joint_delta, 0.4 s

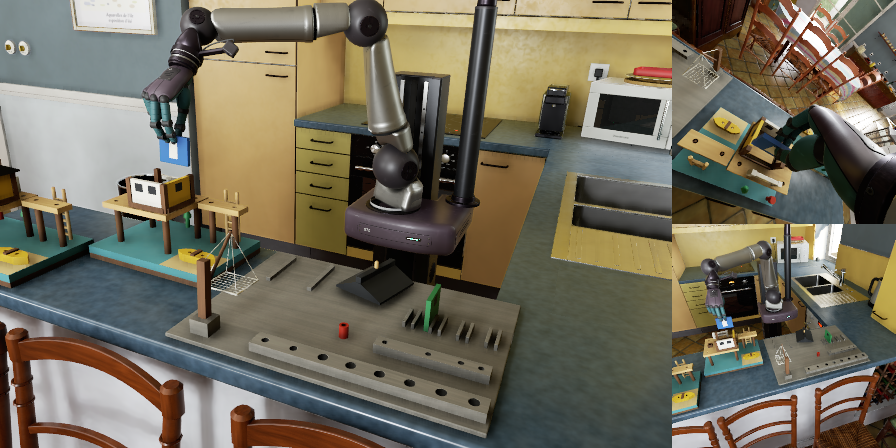R joints 34 19 -23 75 39 67 -61, 463 -346 255, 0 0 -100, 100 -5 0, 4, tips 15 38 124, 24 57 125, 6 57 125, -10 43 56, -22 42 51. Torso joints 643. Base. Camera 1315 393 496, -85 -37 -36, -41 91 3

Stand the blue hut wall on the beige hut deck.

R520515504495516507463496t501513496i499494498m499495498r500500500l501499501 B500500500
